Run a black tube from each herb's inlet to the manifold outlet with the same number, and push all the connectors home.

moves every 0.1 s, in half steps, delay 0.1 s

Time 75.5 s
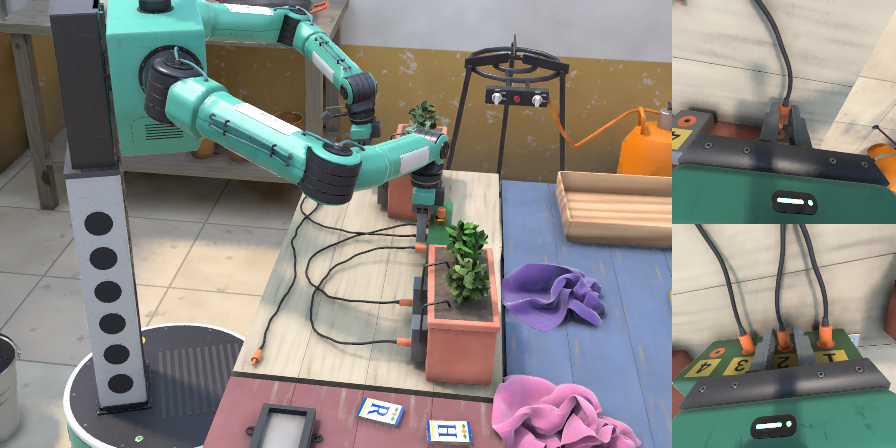C530 R548759685499599490513510599026e495683618 L520757775513599498515500599013e466689857

R499488502
R497476503
R495464503
R493446505
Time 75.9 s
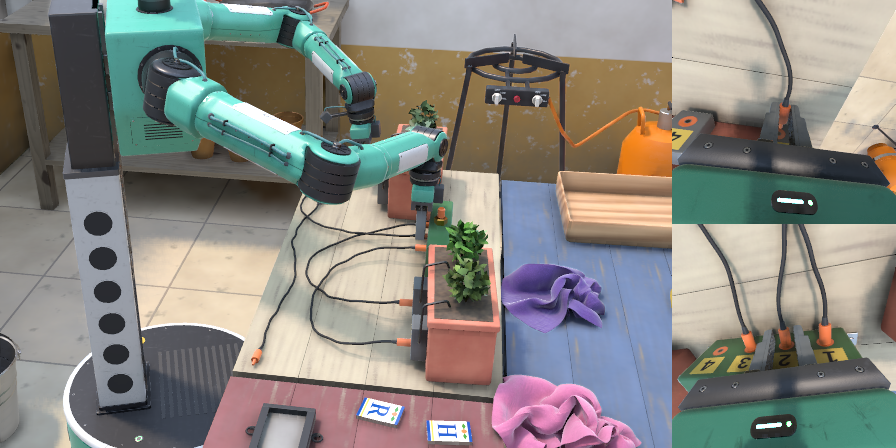C530 R548755686499599490513510599026e495682617 L519757775513599498515500599013e466689857

R495432509502500501474
R499422520506500502500
R505416532507500503500
R512412546510498503500
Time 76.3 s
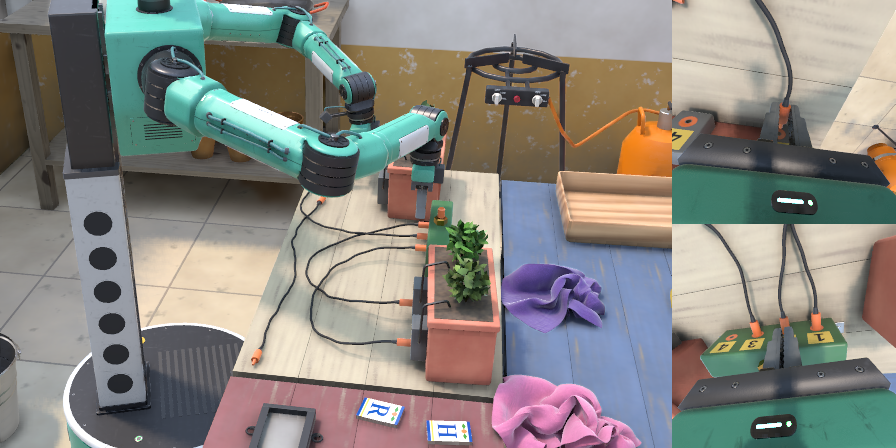C530 R547743687498600492514508599000e495678617 L519756775513599498516500599013e466689857

R516410557513498506500
R519410565515498507500e528472541
R522414572518498507500e532470549
R522422577518500507500
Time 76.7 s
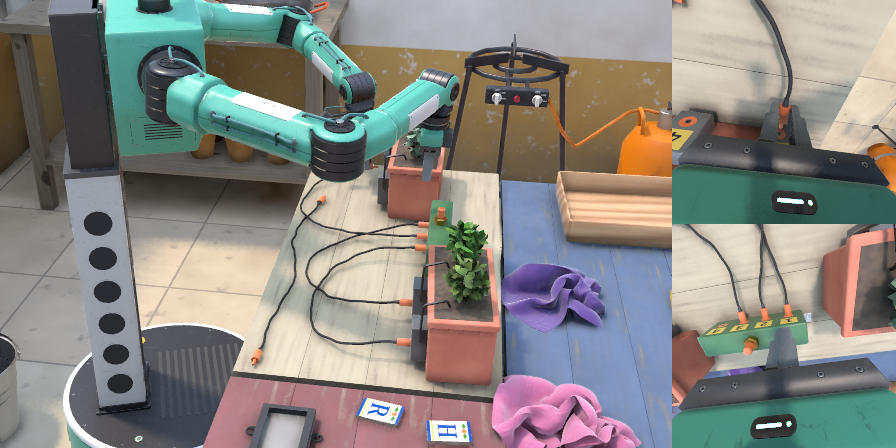C530 R552723701494600503512498599000e502671625 L519756775513599498515500599013e466689857

R524430581518500507500
R527442587518498507500
R531458592518498507500
R533474599519498505500
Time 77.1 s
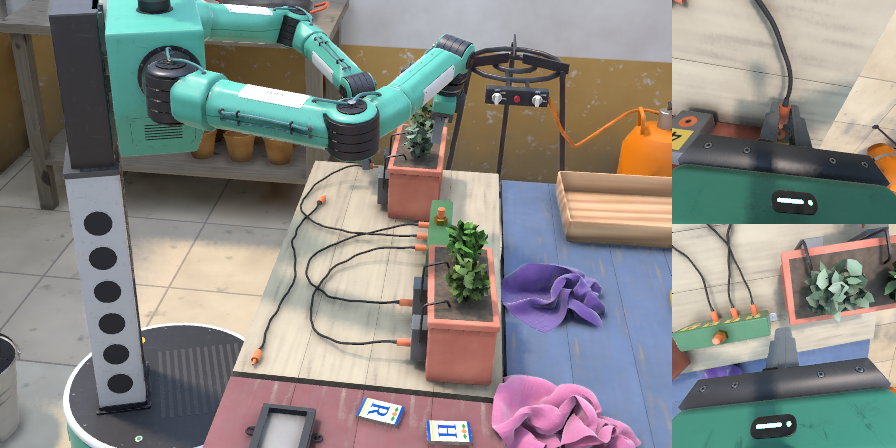C530 R557710716489598514512487598000e507668635 L519756775513599498515500599013e466689857

R533486605519498505500
R535498606519500505500
R533506605519500505500
R529522594519500505500
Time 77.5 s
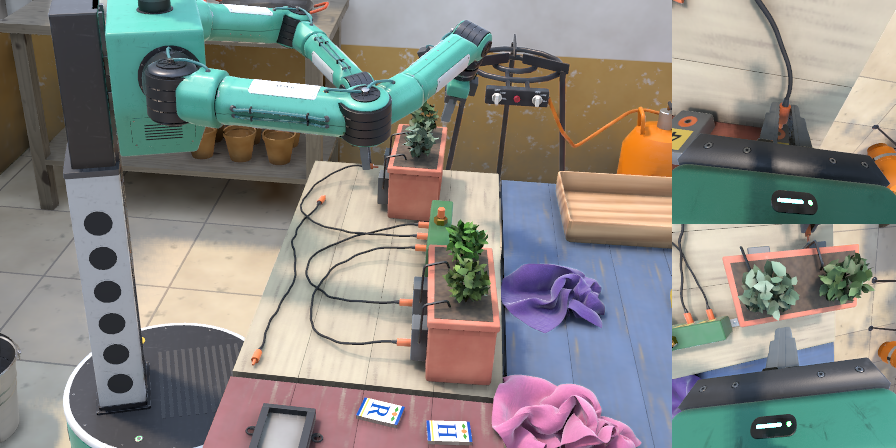C530 R566707740483594529512473596000e514670659 L519757775513599498515500599013e466689857

R525538580518498507500 L497498500
R523558567519498505500
R517576558519500505500
R512588546517500504500
